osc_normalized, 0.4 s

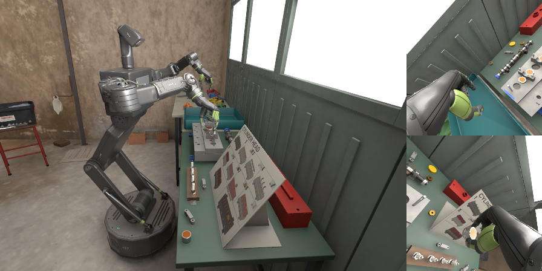R 523 -256 1072, 6 -35 -94, 100 7 4, 15, tips 16 25 125, 16 64 126, 7 45 63, -10 43 56, -22 42 51. L 412 331 1138, 0 0 -100, -100 0 0, 25, tips 15 -19 124, 15 -75 125, 6 -43 74, -10 -40 66, -21 -39 59. Base. Camera 620 -1093 1403, -14 91 -40, 99 16 3

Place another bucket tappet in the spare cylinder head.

[-0.069, 0.586, 0.001, 0.001, -0.004, 0.125, 1.00, 0.000, 0.000, 0.000, 0.000, 0.000, 0.000, 0.000, 0.000, 0.000, 0.000, 0.000, 0.000, 0.000, 0.000, 0.000, 0.000, 0.003, -0.001, 0.000, 0.000, 0.000, 0.48, 0.000, 0.000, 0.000, 0.000, 0.000, 0.000, 0.000, 0.000, 0.000, 0.000, 0.000, 0.000, 0.000, 0.000, 0.000, 0.000, 0.000, 0.000]
